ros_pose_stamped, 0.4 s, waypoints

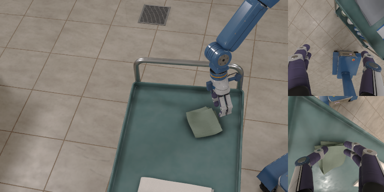R 556 -269 880, 4 19 -98, 18 96 19, 40, tips 0 -29 145, 12 28 147, -12 28 147. L 659 225 826, 0 0 -100, 0 -100 0, 126, tips 0 75 145, 12 -74 147, -12 -74 147. Camera 1274 558 2261, -29 -57 -77, -85 52 -7
right_pose: {position: {x: 0.5561, y: -0.2693, z: 0.8800}, orientation: {x: 0.092, y: 0.991, z: 0.095, w: 0.014}}
right_gripper: {position: 0.0399}
right_thumb: {thumb_x: 0.0000, thumb_y: -0.0291, thumb_z: 0.1454}
right_index: {index_x: 0.0115, index_y: 0.0281, index_z: 0.1466}
right_middle: {middle_x: -0.0115, middle_y: 0.0276, middle_z: 0.1467}
left_pose: {position: {x: 0.6585, y: 0.2250, z: 0.8257}, orientation: {x: 1.000, y: 0.000, z: -0.002, w: 0.000}}
left_gripper: {position: 0.1261}
left_thumb: {thumb_x: 0.0000, thumb_y: 0.0752, thumb_z: 0.1454}
left_index: {index_x: 0.0115, index_y: -0.0741, index_z: 0.1465}
left_middle: {middle_x: -0.0115, middle_y: -0.0741, middle_z: 0.1465}

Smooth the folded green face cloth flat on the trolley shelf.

right_pose: {position: {x: 0.5506, y: -0.2670, z: 0.8796}, orientation: {x: 0.088, y: 0.990, z: 0.106, w: 0.014}}
right_gripper: {position: 0.0402}
right_thumb: {thumb_x: 0.0000, thumb_y: -0.0291, thumb_z: 0.1455}
right_index: {index_x: 0.0115, index_y: 0.0281, index_z: 0.1467}
right_middle: {middle_x: -0.0115, middle_y: 0.0280, middle_z: 0.1467}
left_pose: {position: {x: 0.6584, y: 0.2256, z: 0.8256}, orientation: {x: 1.000, y: 0.000, z: -0.001, w: 0.000}}
